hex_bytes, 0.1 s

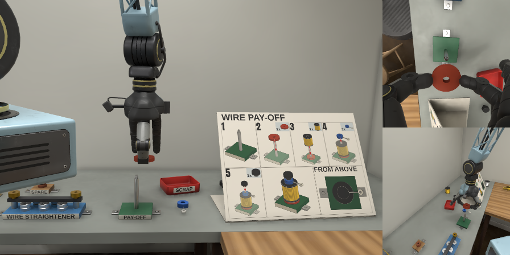R -116 238 896, 0 100 3, -8 -3 100, 45, tips 0 -35 158, 30 104 171, 0 33 161, -30 104 172. Base. Camera 389, 0 17 99, 100 -3 0

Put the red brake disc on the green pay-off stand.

84C7FF85D7F680B800CD98008008008008317E180080C8028008317E6800800800
